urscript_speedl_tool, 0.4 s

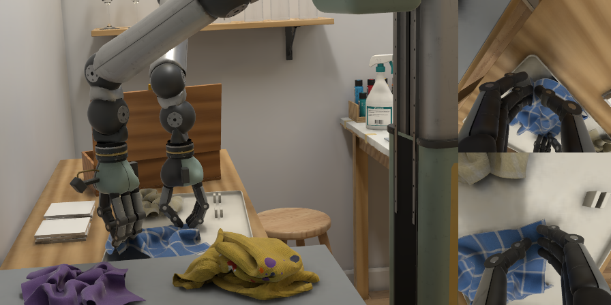R -119 489 1530, 1 100 0, 97 -1 23, 9, tips 0 -14 145, 23 12 147, 0 12 147, -23 11 147. L -233 444 1331, 0 100 -1, -71 1 71, 0, tips 0 8 144, 23 -20 147, 0 -9 146, -23 -10 147. Base. Camera 511, -1 22 98, 100 5 0

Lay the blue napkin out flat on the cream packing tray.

speedl(in_tool([-0.015, 0.047, 0.002, 0.02, -0.01, 0.09]), a=5) # right
rq_move(235) # right
set_thumb([0.000, 0.000, 0.000]) # right
set_index([0.000, 0.000, 0.000]) # right
set_middle([0.000, 0.000, 0.000]) # right
set_ring([0.000, 0.000, 0.000]) # right
speedl(in_tool([-0.006, 0.004, 0.013, 0.00, 0.00, 0.24]), a=5) # left
rq_move(255) # left
set_thumb([0.000, 0.000, 0.000]) # left
set_index([0.000, 0.000, 0.000]) # left
set_middle([0.000, 0.000, 0.000]) # left
set_ring([0.000, 0.000, 0.000]) # left
set_base([0.000, 0.000, 0.000])
